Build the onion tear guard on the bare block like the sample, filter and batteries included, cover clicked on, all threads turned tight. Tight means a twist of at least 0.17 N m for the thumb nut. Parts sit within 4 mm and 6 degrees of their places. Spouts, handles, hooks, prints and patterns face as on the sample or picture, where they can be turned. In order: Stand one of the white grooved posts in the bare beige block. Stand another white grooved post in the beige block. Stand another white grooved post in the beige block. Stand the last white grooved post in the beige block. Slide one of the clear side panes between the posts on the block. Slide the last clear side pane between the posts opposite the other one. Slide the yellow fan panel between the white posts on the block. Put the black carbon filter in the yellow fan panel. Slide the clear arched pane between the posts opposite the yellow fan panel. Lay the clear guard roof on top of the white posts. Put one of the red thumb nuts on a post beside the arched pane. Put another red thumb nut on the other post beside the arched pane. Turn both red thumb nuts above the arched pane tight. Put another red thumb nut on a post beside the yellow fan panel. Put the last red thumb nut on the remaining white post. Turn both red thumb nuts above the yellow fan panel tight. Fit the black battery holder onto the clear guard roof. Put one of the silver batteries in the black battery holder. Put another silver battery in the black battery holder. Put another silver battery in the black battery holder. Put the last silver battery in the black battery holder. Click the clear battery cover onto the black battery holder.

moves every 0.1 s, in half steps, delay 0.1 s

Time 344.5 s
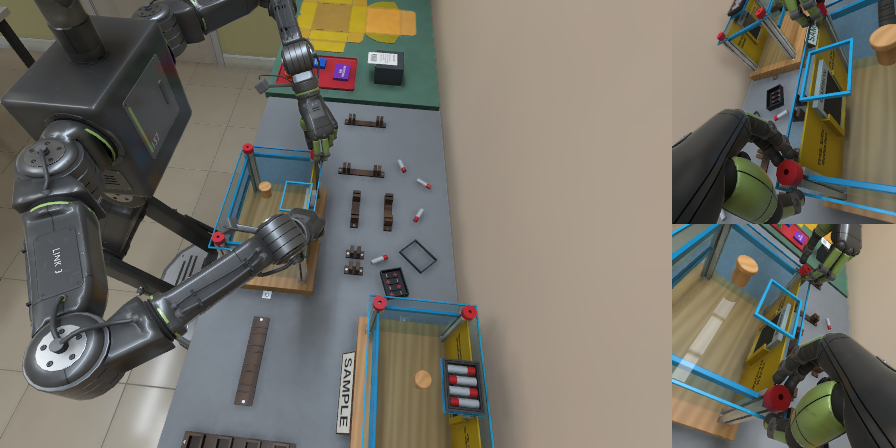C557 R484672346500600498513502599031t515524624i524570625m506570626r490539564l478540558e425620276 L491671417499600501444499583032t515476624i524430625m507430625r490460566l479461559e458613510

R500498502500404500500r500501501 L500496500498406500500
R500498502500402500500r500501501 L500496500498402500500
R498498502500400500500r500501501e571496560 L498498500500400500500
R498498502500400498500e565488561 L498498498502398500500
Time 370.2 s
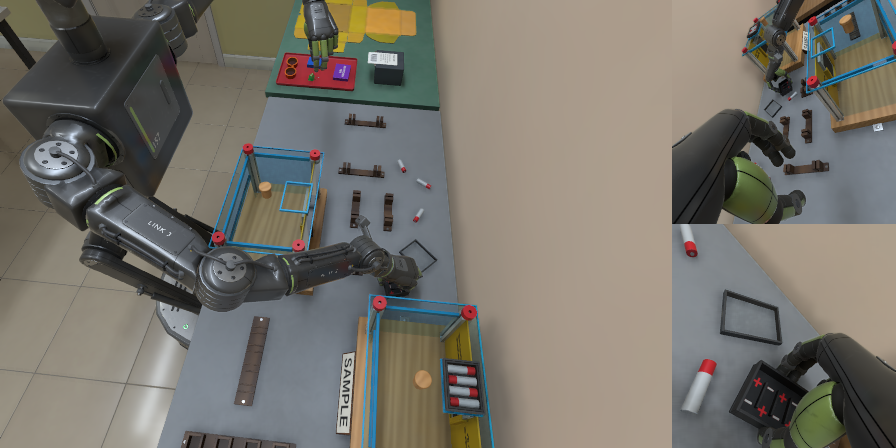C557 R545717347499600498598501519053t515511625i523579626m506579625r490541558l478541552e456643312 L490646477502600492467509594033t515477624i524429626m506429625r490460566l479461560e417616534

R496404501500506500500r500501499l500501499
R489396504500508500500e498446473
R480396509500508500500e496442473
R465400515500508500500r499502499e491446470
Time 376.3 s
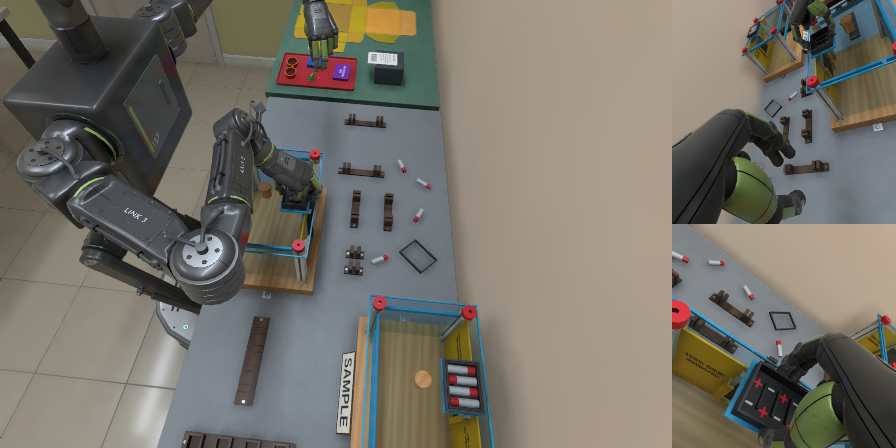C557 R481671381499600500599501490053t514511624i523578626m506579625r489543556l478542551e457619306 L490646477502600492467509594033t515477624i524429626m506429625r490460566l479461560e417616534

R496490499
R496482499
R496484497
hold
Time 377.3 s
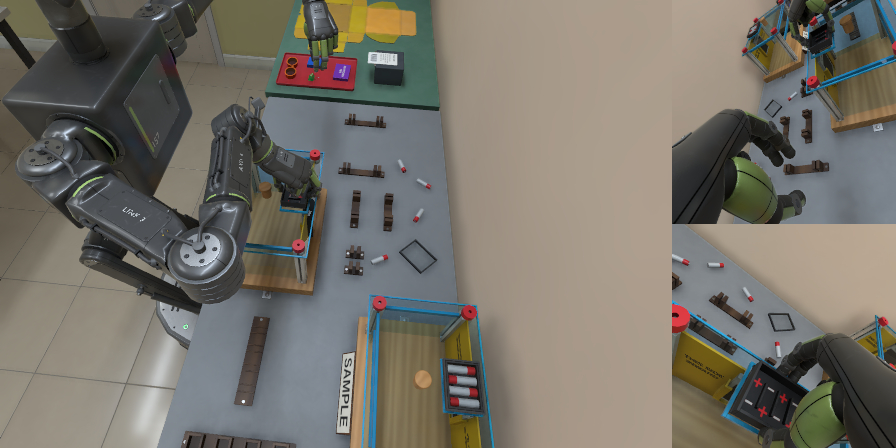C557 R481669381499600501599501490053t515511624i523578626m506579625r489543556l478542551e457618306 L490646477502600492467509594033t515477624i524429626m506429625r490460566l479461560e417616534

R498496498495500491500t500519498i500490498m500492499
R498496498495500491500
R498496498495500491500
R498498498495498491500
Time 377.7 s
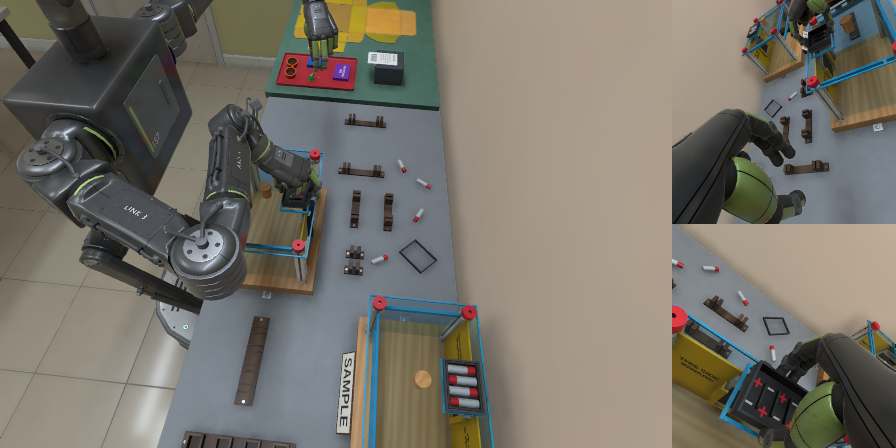C557 R481668381504600497599495490053t514511624i524578625m506579626r489543556l478542551e458617308 L490646477502600492467509594033t515477624i524429626m506429625r490460566l479461560e417616534

R496502497
R496506499498500498500
R494506501
R493502503502500502500
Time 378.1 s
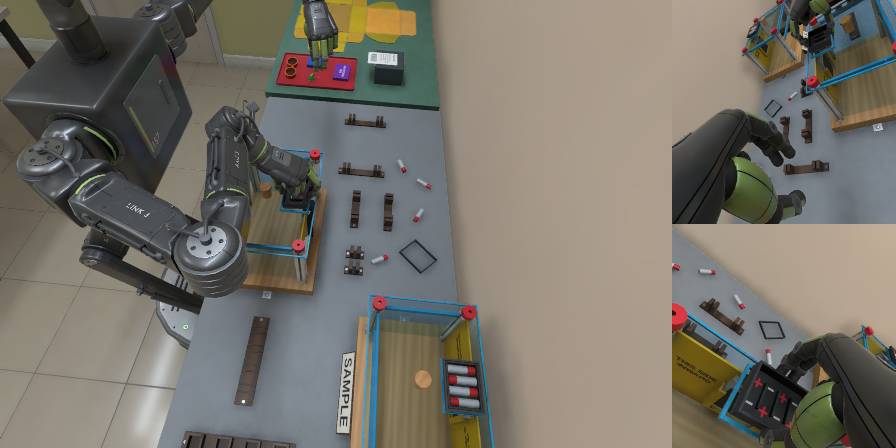C557 R481669381509600495599491491053t514511624i524578625m506579626r489543556l478542551e459618309 L490646477502600492467509594033t515477624i524429626m506429625r490460566l479461560e417616534

R496502501507500507500
R500504498509500509500
R501504496509500509500t503518498
R498504498509500507500
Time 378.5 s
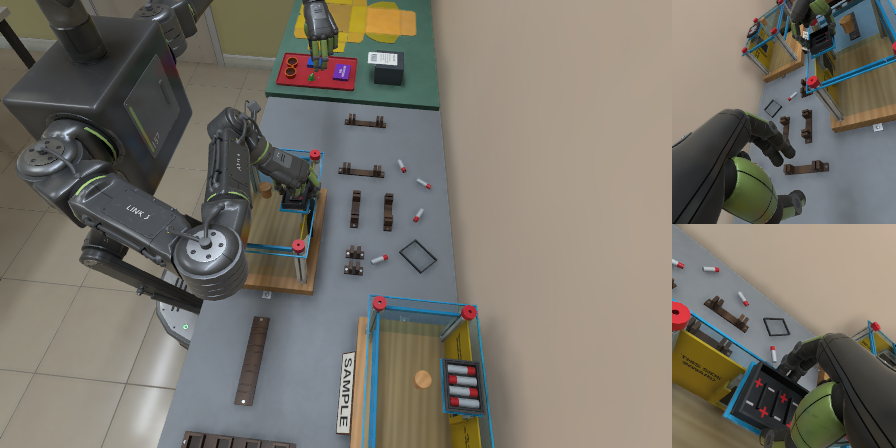C557 R481670382505600498599495490053t513511624i524578625m506579626r489543556l478542551e458619307 L490646477502600492467509594033t515477624i524429626m506429625r490460566l479461560e417616534

R498502498505500505500
hold
hold
hold
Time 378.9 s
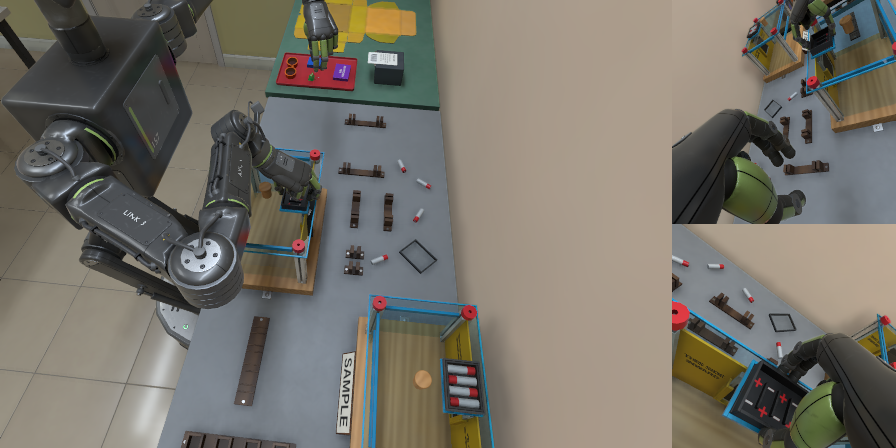C557 R481671381500600502600500490053t514510624i523578625m506578626r489543556l478542551e457620305 L490646477502600492467509594033t515477624i524429626m506429625r490460566l479461560e417616534

R498500502
R498504502
R498508502
R498510502
R498498500
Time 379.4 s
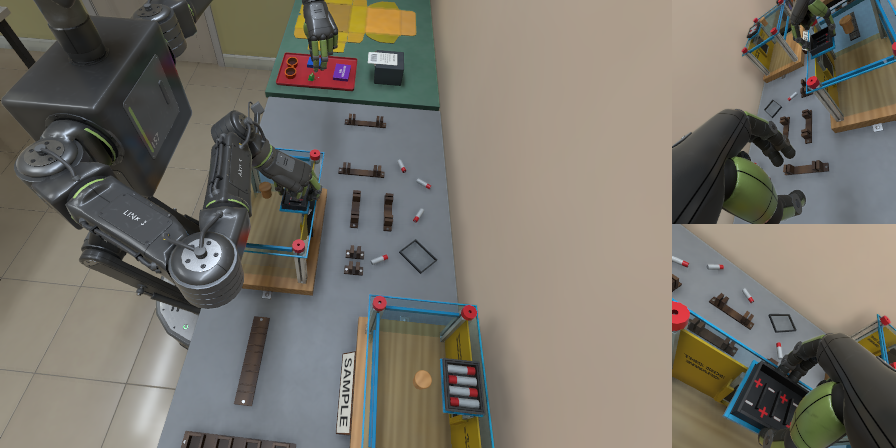C557 R481671381501600502599499490053t514510624i523578625m505578625r489543556l478542551e457620306 L490646477502600492467509594033t515477624i524429626m506429625r490460566l479461560e417616534

hold
hold
hold
hold
hold
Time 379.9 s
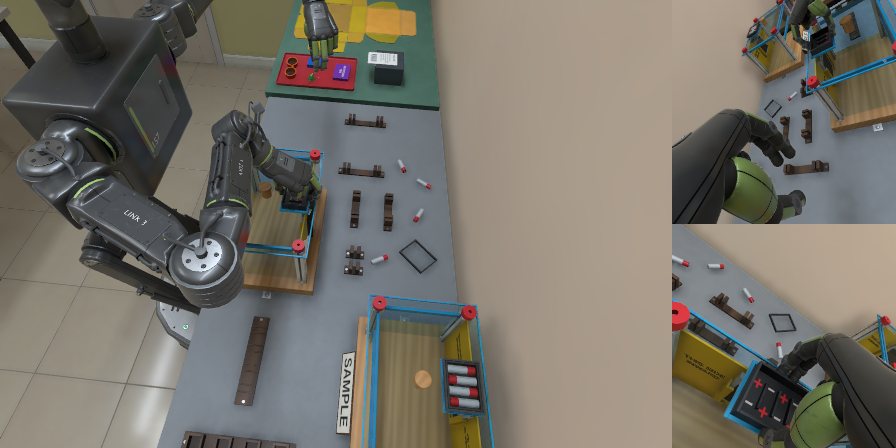C557 R481671381501600502600500490053t514510624i523578625m506578625r489543556l478542551e457620306 L490646477502600492467509594033t515477624i524429626m506429625r490460566l479461560e417616534

hold
R498502502
R498504502
R496508501
hold
R498498500
hold
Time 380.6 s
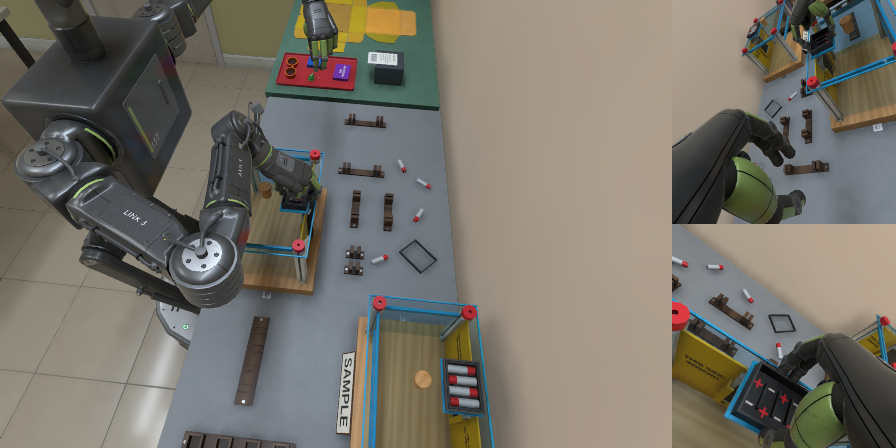C557 R481671381502600502599499490053t514510624i523578625m505578625r489543556l478542551e457620306 L490646477502600492467509594033t515477624i524429626m506429625r490460566l479461560e417616534

hold
hold
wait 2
R496488499
R496480499
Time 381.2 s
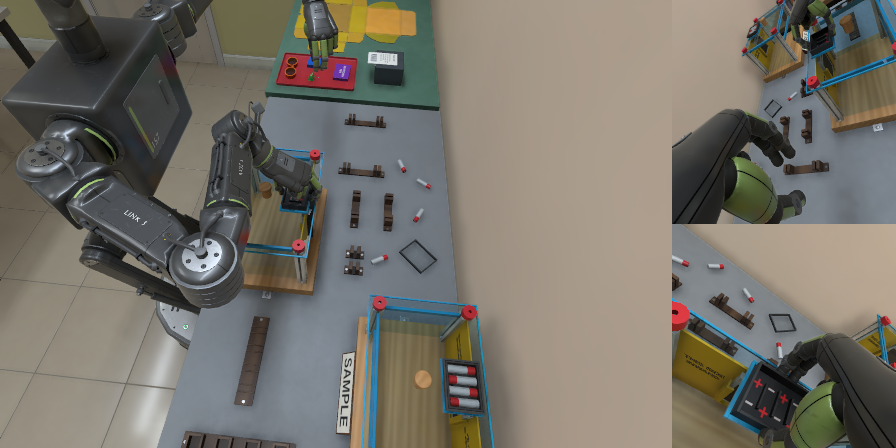C557 R481671381501600502600499490053t514510624i523578625m506578625r489543556l478542551e457620306 L490646477502600492467509594033t515477624i524429626m506429625r490460566l479461560e417616534

R498482500
hold
hold
hold
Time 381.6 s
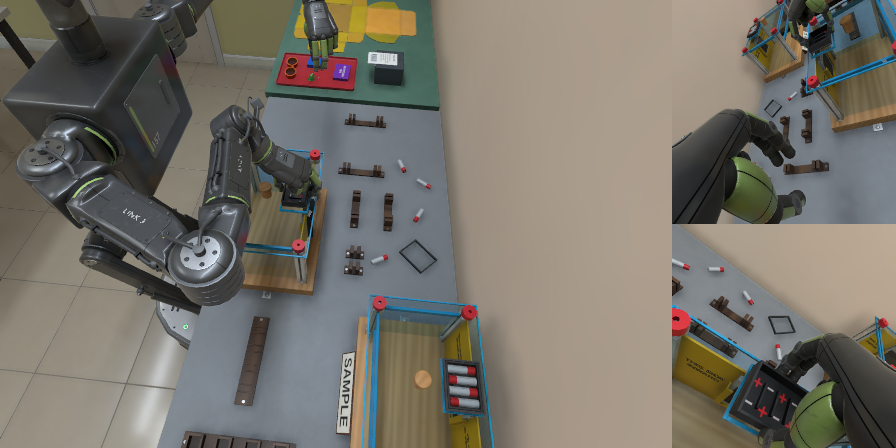C557 R481668382501600502600500490053t515510624i524578625m506578626r489543556l478542551e457619306 L490646478502600492467509594033t515477624i524429626m506429625r490460566l479461560e417616534

R496498497
hold
R498498498496500497500
R498498498495500495500
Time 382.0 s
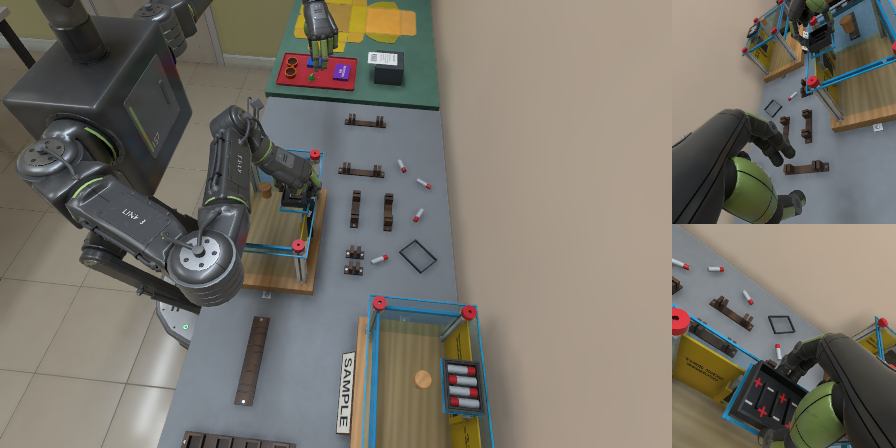C557 R481668382501600502600500490053t515510624i524578625m506578626r489543556l478542551e457619306 L490646477502600492467509594033t515477624i524429626m506429625r490460566l479461560e417616534

R498498498493500493500
R498498498493500493500
R496498497493500493500
R497498495493500495500
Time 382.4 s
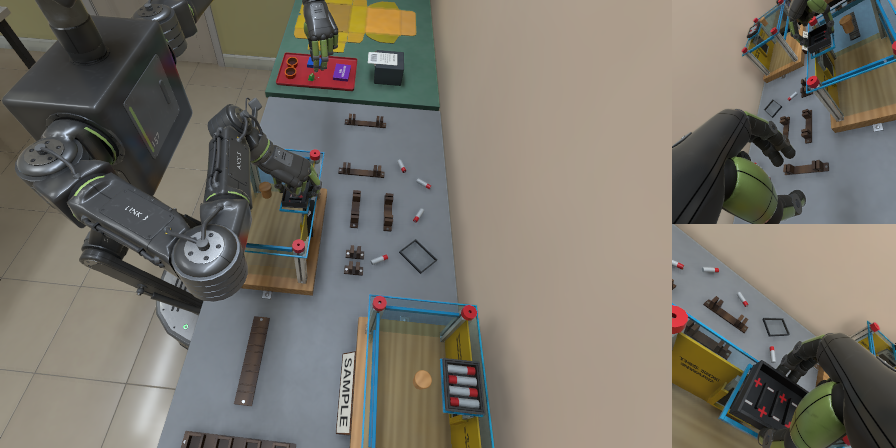C557 R481668381504600498599496490053t515510624i524578625m506578626r489543556l478542551e458618308 L490646477502600492467509594033t515477624i524429626m506429625r490460566l479461560e417616534

R499498496491500494500
R498500498493500495500
R496504499497500495500
R496506501
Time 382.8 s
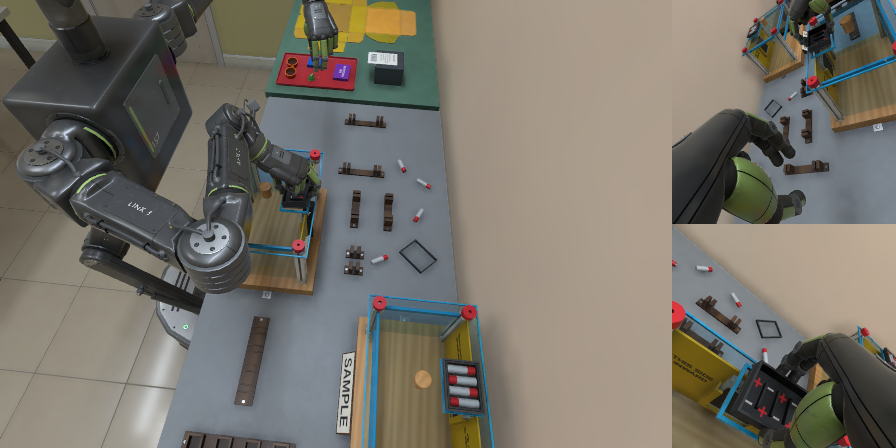C557 R481668381509599491599490491053t515510624i524578625m506578626r489543556l478542551e460617310 L490646477502600492467509594033t515477624i524429626m506429625r490460566l479461560e417616534

R493504503
R493502503502500502500
R496502499505500507500
R501504496509500509500
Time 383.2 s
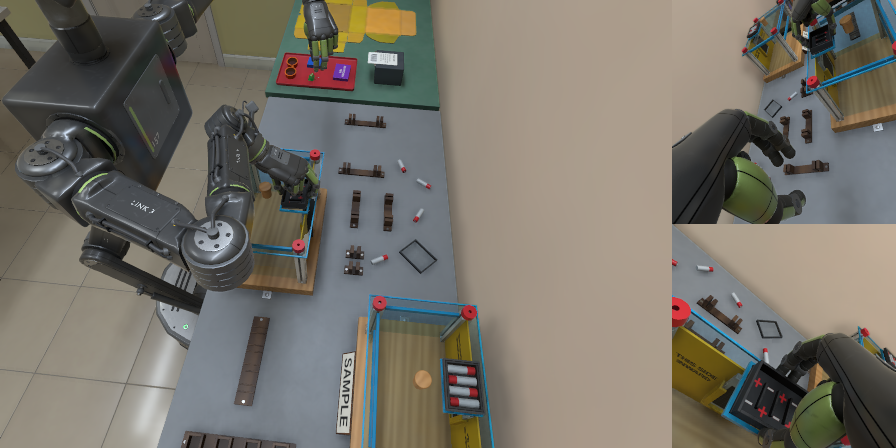C557 R481670382509599491599490491053t515510624i524578625m506578626r489543556l478542551e460618311 L490646477502600492467509594033t515477624i524429626m506429625r490460566l479461560e417616534

R501504496511500510500
R501502496509500507500
R498500498505500505500
R498500500
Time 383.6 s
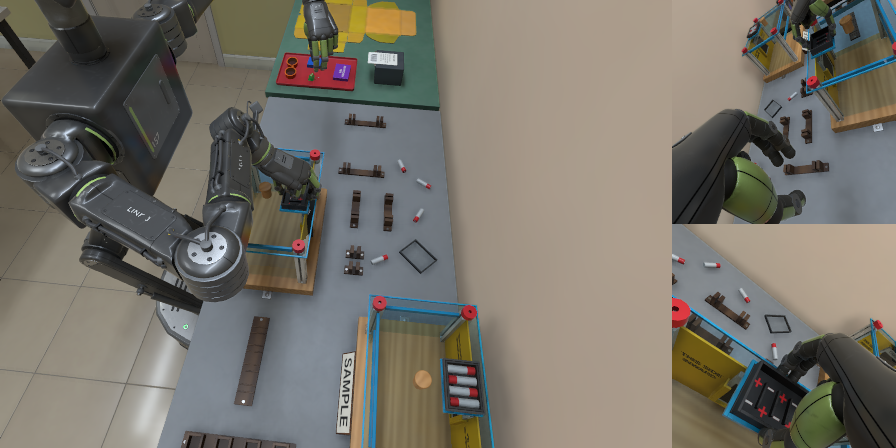C557 R481671381503600498599497490053t515510624i524578625m506578626r489543556l478542551e458620307 L490646477502600492467509594033t515477624i524429626m506429625r490460566l479461560e417616534

hold
hold
R498500500
R498504500498500500500
R498508500
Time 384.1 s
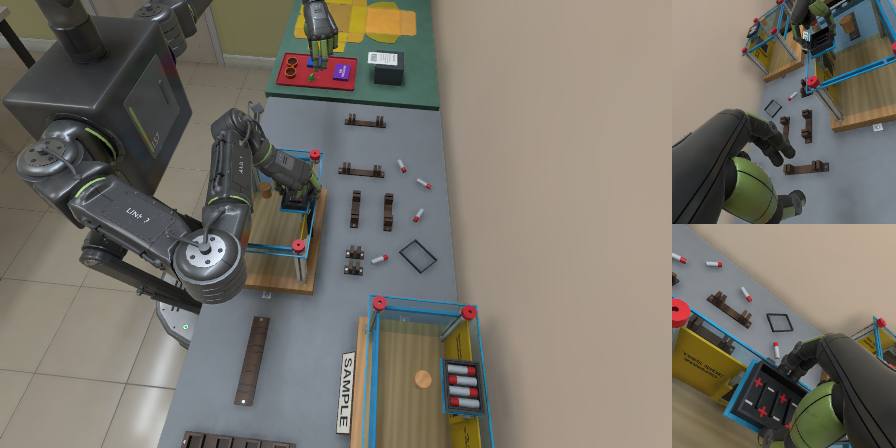C557 R481671381502600498600498490053t515510624i524578625m506578626r489543556l478542551e458620307 L490646477502600492467509594033t515477624i524429626m506429625r490460566l479461560e417616534

R498508500500500502500
R498498498500500500500
hold
hold
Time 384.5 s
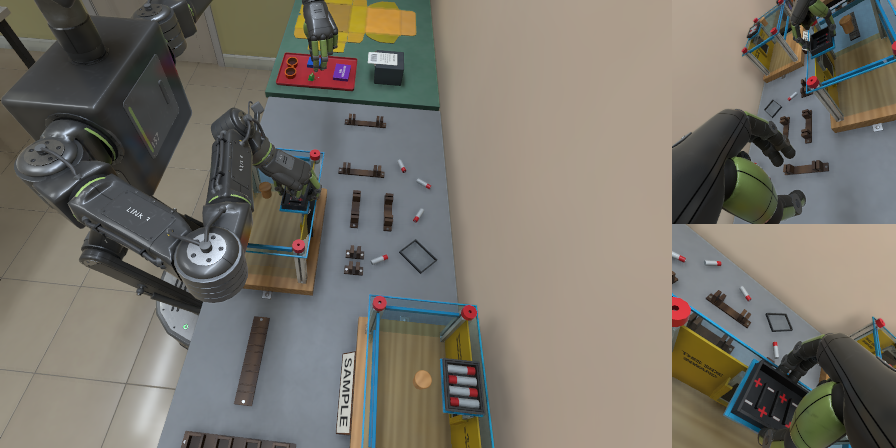C557 R481671381502600497599498490053t515510624i524578625m506578626r489543556l478542551e458620308 L490646477502600492467509594033t515477624i524429626m506429625r490460566l479461560e417616534

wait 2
Ri498490499m501492498
hold
R498502500502500502500
R498504500
R496506499
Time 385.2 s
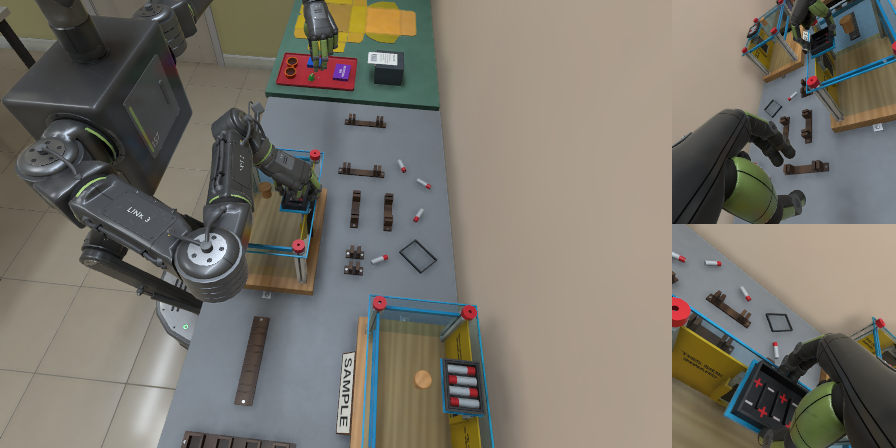C557 R481671381502600498599498490053t515510624i523578625m507578625r489543556l478542551e458620308 L490646477502600492467509594033t515477624i524429626m506429625r490460566l479461560e417616534

R496508499
R498498498500500500500
hold
hold
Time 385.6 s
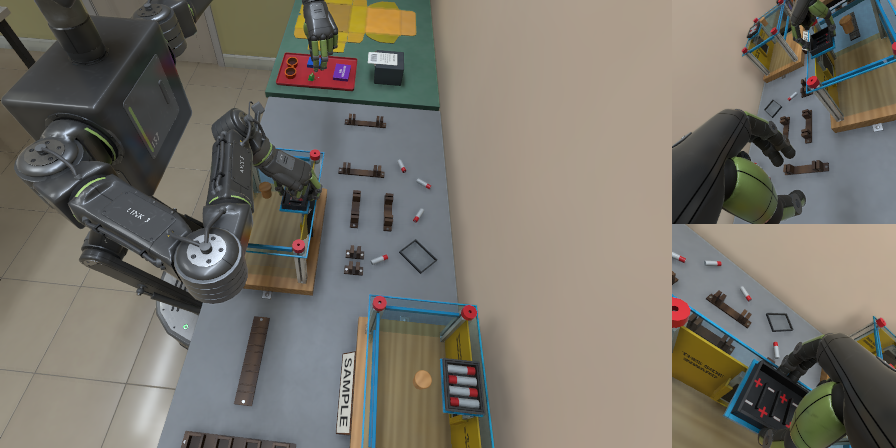C557 R481671381501600498599498490053t515510624i523578625m507578625r489543556l478542551e458621307 L490646477502600492467509594033t515477624i524429626m506429625r490460566l479461560e417616534

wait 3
R496500499t502515499i500492499m500494499
R496498499t501506500i500497500m500498500
Rt500499500i500501500m500501500
Rt500497500i499503500m500503500
Rt500495500i499505500m500505500
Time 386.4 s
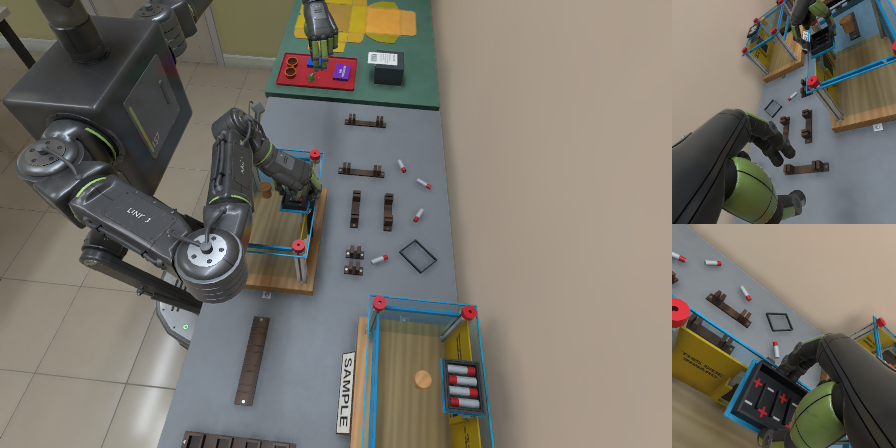C557 R481671381501600498599498490055t515509624i523579625m507579625r489543556l478542551e458621307 L490646477502600492467509594033t515477624i524429626m506429625r490460566l479461560e417616534

Ri500507500m500507500r500499502l500500502
Rt500499500i501505500m500505500r500498506l501498505
Rt500502500r500499504l501497504
Rr501497504l501498504
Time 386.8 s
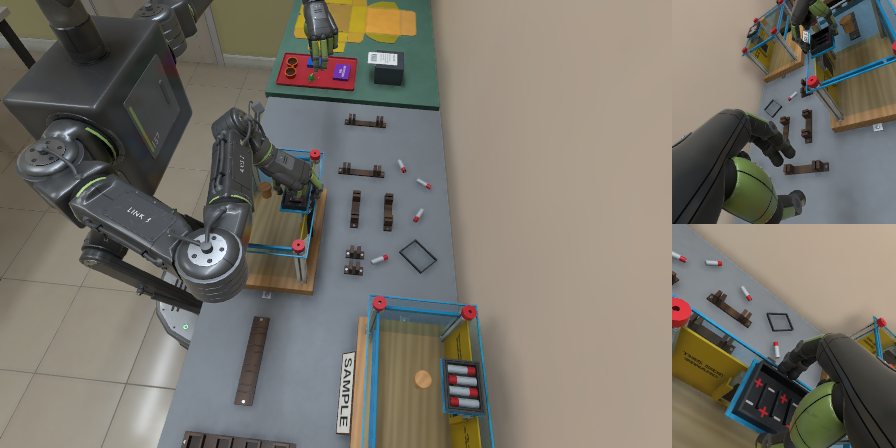C557 R481671382501600498599498490066t515505624i523586625m507586625r490542558l478541553e458621308 L490646478502600492467509594033t515477624i524429626m506429625r490460566l479461560e417616534

R498496498r501498504l500500503
hold
R498494498r500500502l500500502
R498494498r499501502
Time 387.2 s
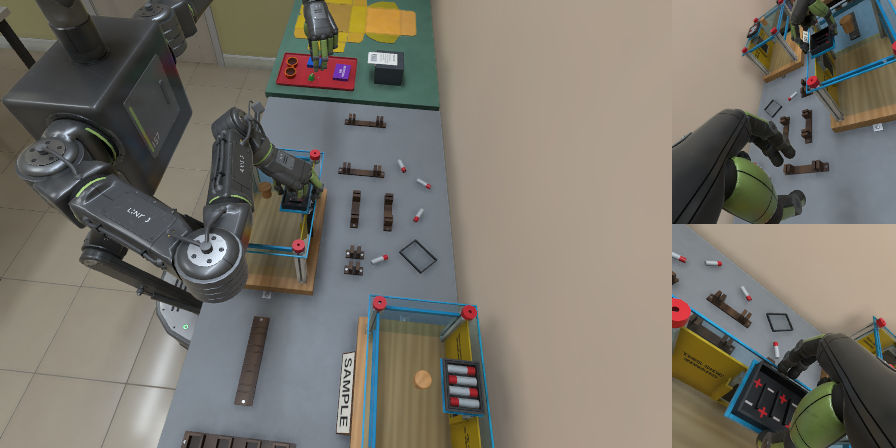C557 R481671382501600498599498490064t515507624i523586625m507586625r491539564l478540558e458620308 L490646477502600492467509594033t515477624i524429626m506429625r490460566l479461560e417616534

hold
hold
hold
Rl501500501 Lt500503501i499496501m500503498
Lt500513502i497485502m499516488
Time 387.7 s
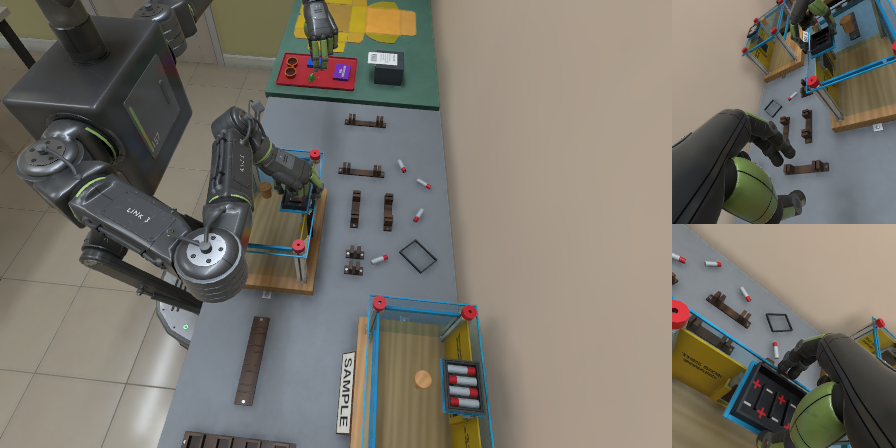C557 R481670381501600498599498490064t515507624i523586625m507586625r490540566l478539559e458620307 L490646477502600492467509594033t515477624i524429626m506429625r490460566l479461560e417616534

Lt500525501i496474500m499523472
Lt500529498i495472497m500522457
Lt500522497i494481496m501509466
Lm501502484
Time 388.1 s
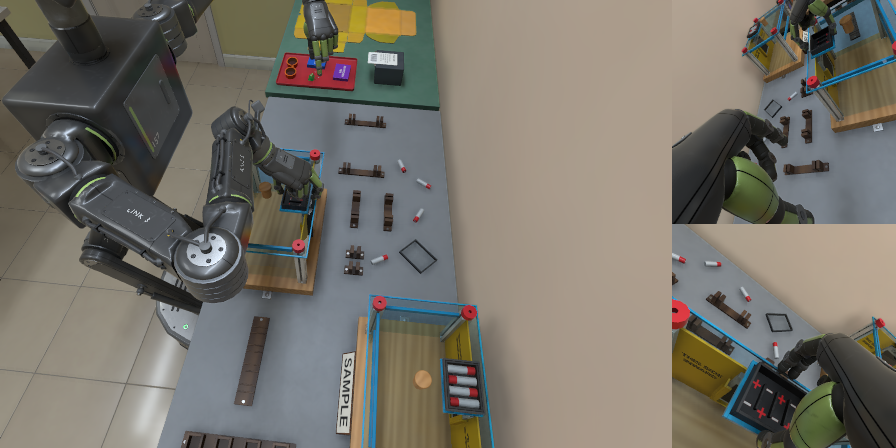C557 R481670381501600498599498490064t515507624i523586625m507586625r490540566l479539560e458620307 L490646477502600492467509594058t515501626i520403627m505454595r490460566l479461560e417616534

Li497498499m500501494
Lm500501496
R496496499
R496486499
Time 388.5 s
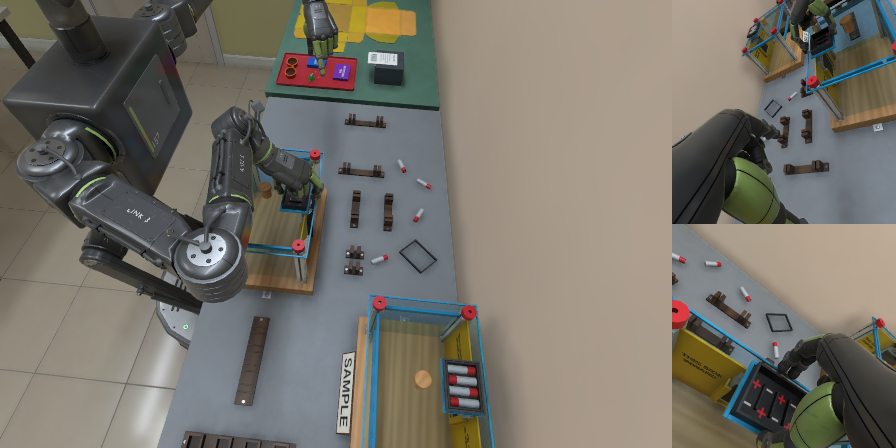C557 R481670381501600498599498490064t515507624i523586625m507586625r490540566l479539560e458620307 L490646477502600492467509594071t515512623i515394624m506456577r490460566l479461560e417616534

R498472498
R498460498
R498456498
R498462498
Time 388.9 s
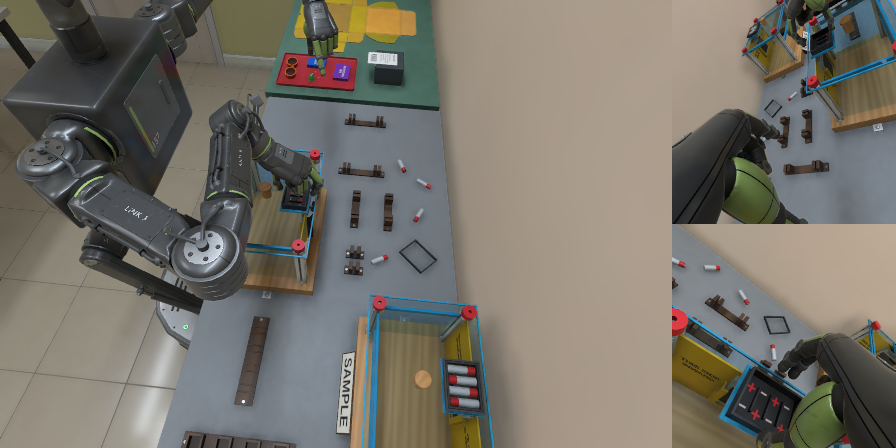C557 R481666382501600498599498490064t515507624i523586625m507586625r490540566l479539560e458618307 L490646477502600492467509594072t515512623i515394624m506456574r490460566l479461560e417616534

R498474498
R498486498
hold
hold
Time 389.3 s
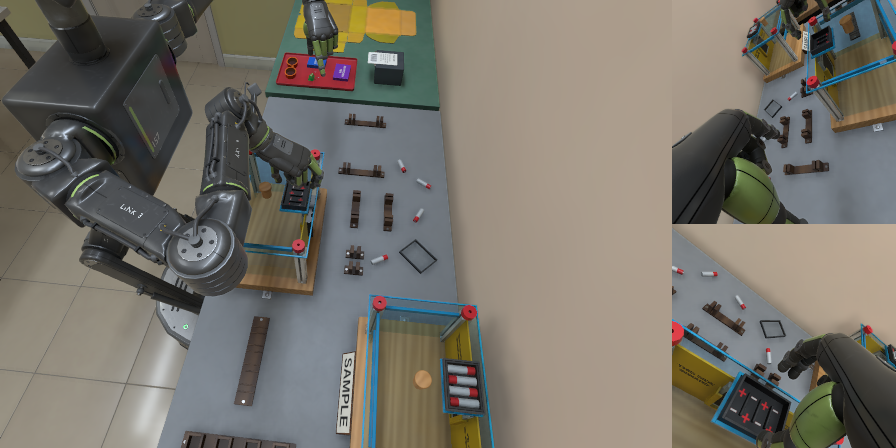C557 R481660382501600498599498490064t515507624i523586625m507586625r490540566l479539560e458615308 L490646477502600492467509594072t515512623i515394624m506456574r490460566l479461560e417616534

hold
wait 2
B506503491
B516509475
B528515457
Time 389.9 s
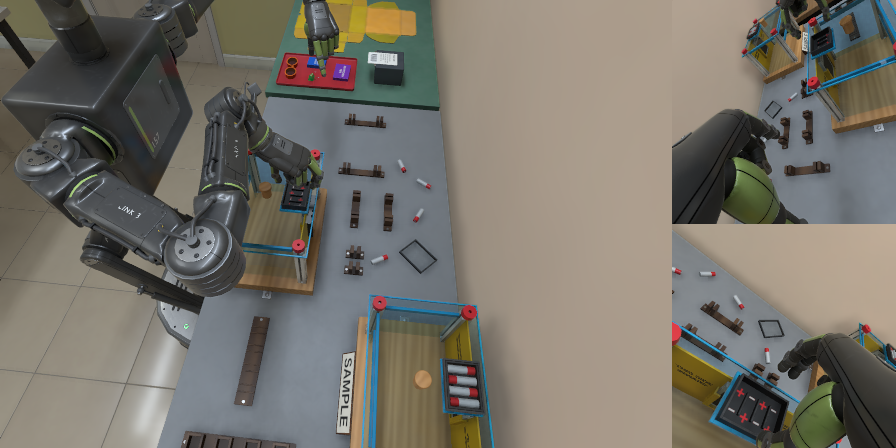C557 R481659380502600498599498488064t515507624i523586625m507586625r490540566l479539560e458615307 L492646476503600492469509595072t515512623i515394624m506456574r490460566l479461560e419616534

R510502501500500502500 B537520445
B543522437
B543522437
B538519443
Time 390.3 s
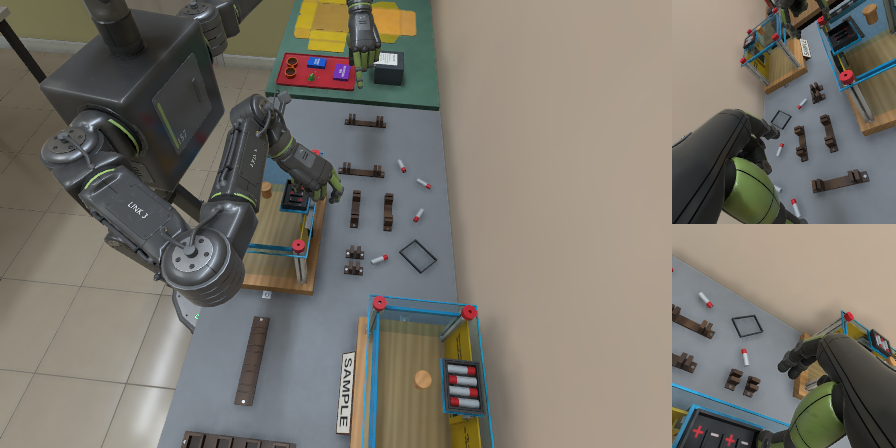C557 R493660373501600498597499474064t515507624i523586625m507586625r490540566l479539560e458615303 L517646466501600491482509598072t515512623i515394624m506456574r490460566l479461560e454616533

B530515455
B518509472
hold
hold
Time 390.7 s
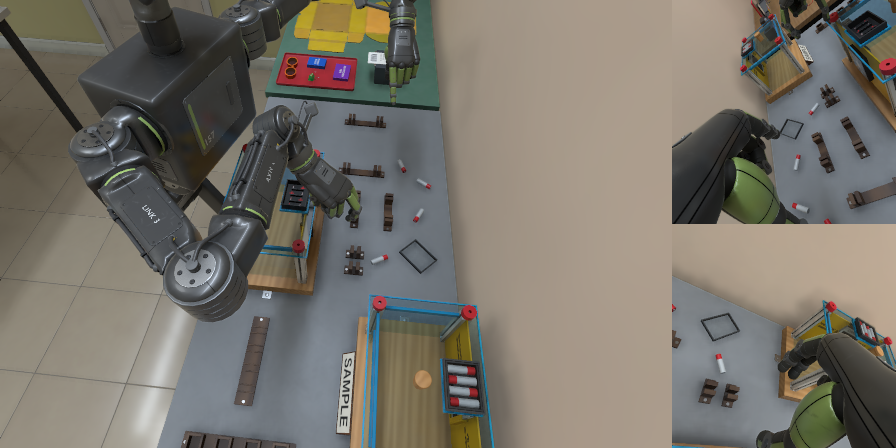C557 R502660362500600498592499461064t515507624i523586625m507586625r490540566l479539560e457614299 L539647451499600492496508600072t515512623i515394624m506456574r490460566l479461560e485616527

hold
hold
hold
hold
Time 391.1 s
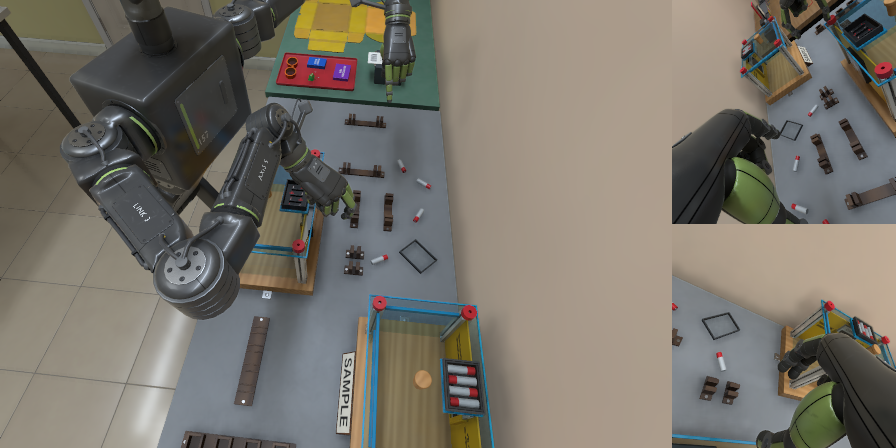C557 R500659363501600498592498461064t515507624i523586625m507586625r490540566l479539560e457614299 L537646452500600491496509600072t515512623i515394624m506456574r490460566l479461560e485616527

R500500498
hold
hold
hold
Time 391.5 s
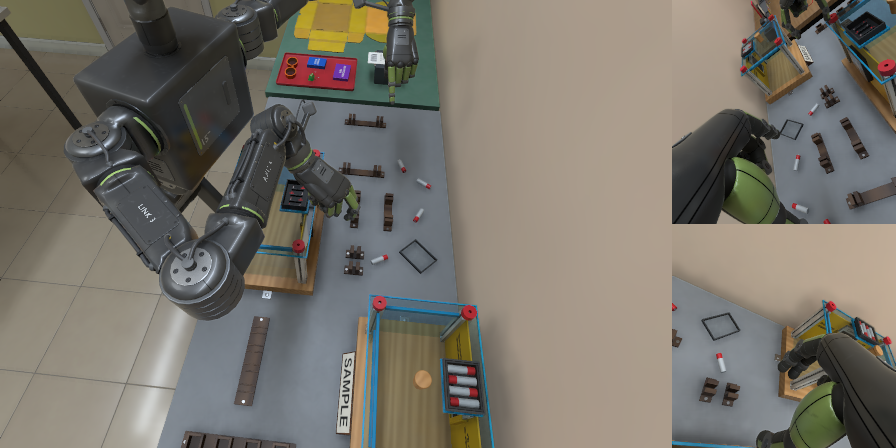C557 R501660363500600498592499461064t515507624i523586625m507586625r490540566l479539560e458615299 L538646452500600491496508600072t515512623i515394624m506456574r490460566l479461560e485616527

R492494485500492500500 L502508498500492500500t500487502i500507502
R485490468500484498500 L508522497500482500500t500483502i500511502
R476484447502476498500 L510532497502472502500t500485501i500512501
R468480434502468498500 L512538496502466502500t500490500i500511500
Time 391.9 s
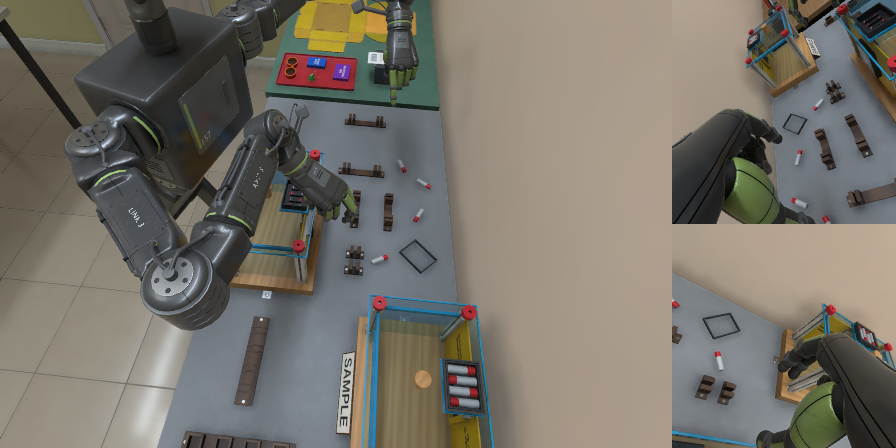C557 R500659360501600498594498466064t515507624i523586625m507586625r490540566l479539560e453615295 L539649452500600491490509599058t515502625i515401626m506456574r490460566l479461560e484617528

R466478428502464498500 L512544496500462500500t500490500i500510500
R468476428500464498500 L514546498500462500500t500487500i500511500
R468476430500464498500 L514546498502462502500t500489500i500511500
R470478430500464498500 L516544498502462502500t500491500i500511500
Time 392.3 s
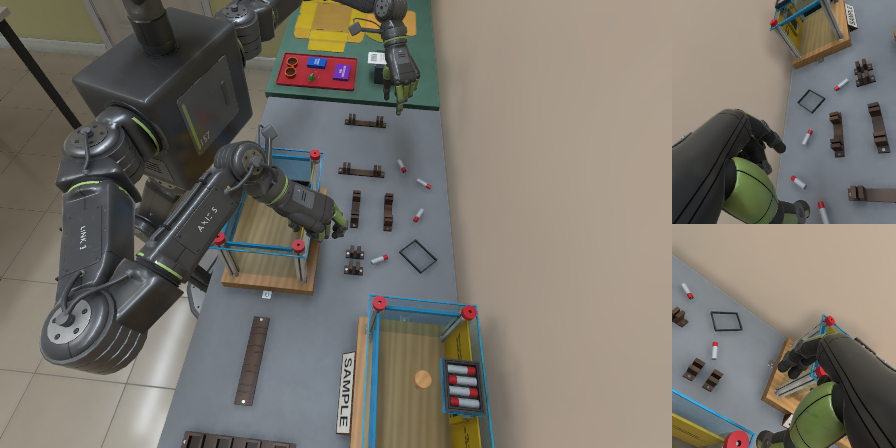C557 R494655346502600499600498491064t515507624i523586625m507586625r490540566l479539560e429615282 L542658451501600493464507593036t515487625i515416626m506456574r490460566l479461560e481618529

R470480428502464498500 L516544498500462500500t500492500i500512500
R468478428502464498500 L514546498500462500500t500491500i500512500
R468478428499464496500 L514546496502462500500t500494498i500509498m500500499r500500499
R468478428499464496500 L514546496502460502500t500497499i500504499m500499500r500501500
